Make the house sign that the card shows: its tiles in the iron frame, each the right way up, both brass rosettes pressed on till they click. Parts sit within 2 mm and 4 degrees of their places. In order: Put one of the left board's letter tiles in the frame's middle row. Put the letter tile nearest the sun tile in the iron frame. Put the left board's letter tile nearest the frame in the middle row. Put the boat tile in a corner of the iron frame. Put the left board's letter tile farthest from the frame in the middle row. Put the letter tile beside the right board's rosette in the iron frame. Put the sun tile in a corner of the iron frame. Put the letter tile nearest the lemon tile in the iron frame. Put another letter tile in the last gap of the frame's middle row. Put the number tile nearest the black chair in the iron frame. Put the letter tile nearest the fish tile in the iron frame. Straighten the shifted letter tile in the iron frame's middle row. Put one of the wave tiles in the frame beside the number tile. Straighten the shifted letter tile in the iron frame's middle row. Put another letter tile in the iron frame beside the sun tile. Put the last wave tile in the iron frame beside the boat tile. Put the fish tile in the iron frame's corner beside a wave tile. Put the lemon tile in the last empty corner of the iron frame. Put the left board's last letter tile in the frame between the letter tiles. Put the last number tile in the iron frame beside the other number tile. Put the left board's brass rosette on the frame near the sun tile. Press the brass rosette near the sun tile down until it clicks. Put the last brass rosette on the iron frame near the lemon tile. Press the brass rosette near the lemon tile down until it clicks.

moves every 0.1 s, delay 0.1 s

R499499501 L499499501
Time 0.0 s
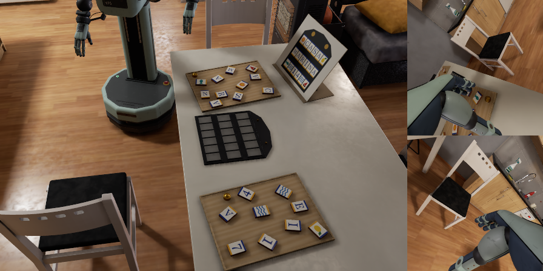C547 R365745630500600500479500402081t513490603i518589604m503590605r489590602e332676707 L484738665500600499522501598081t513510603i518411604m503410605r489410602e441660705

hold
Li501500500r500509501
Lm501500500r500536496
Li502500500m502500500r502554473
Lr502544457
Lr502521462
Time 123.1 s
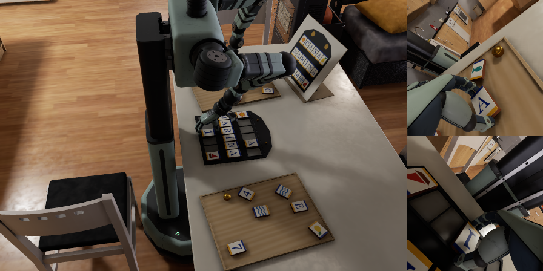C547 R510785530500600500401500485062t513502605i520577605m505576605r492534552e571685513 L523784623500600500576501565051t513493605i520429606m505428605r492465548e560672619

R501486498500501500500r500500502e508498487 L509483488500491500500
R504483494500504500500e511494483 L515486480500484500500
R511483489500510500500 L522491471499476499500
R520487482500517500500e519484464 L527496461499469499500
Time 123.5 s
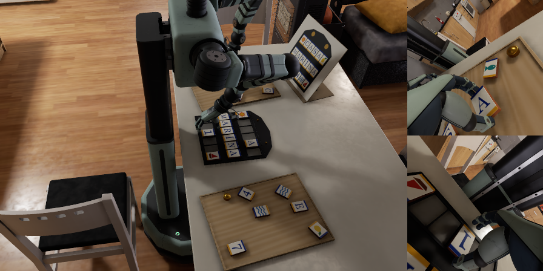C547 R511780529500600500401500488067t513500605i520579605m505579605r492534555e574683508 L527778618500600499566501575051t513493605i520429606m505428605r492464547e560664620

R528491474500525500500 L530499455499463499500
R536495463500534500500 L530500451499460499500
R539499457500540500500 L526499452499461499500
R540500454500543500500 L524499452499461498500t502485498i499508499
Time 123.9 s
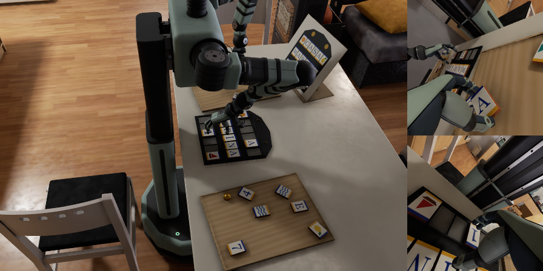C547 R522776519500600500403500522067t513500605i520579605m505579605r492534555e582677485 L539777601501600498522502598051t513493605i520429606m506428605r492464547e555662626

R536500455500542500500e483491404 L520500453499461498500
R533500455500541500500e471491411 L517500454499461498500
R531500454500542500500e461490418 L515500454500461497500
R529500454500542500500e453490427 L512500453500461497500
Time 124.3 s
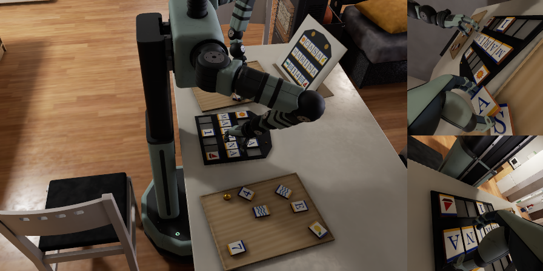C547 R538776500500600500434500575067t513500605i520579605m505579605r492534555e576673445 L549777581504600498464503593051t514493604i520429605m505429605r492464547e552667630

R526500453500542500500e446493437 L509500453500462497500
R523500452499542499500e440494445 L508499453500462497500
R518500457499537499500 L504499458500465497500
R511500471500526500500 L500500471501475498500
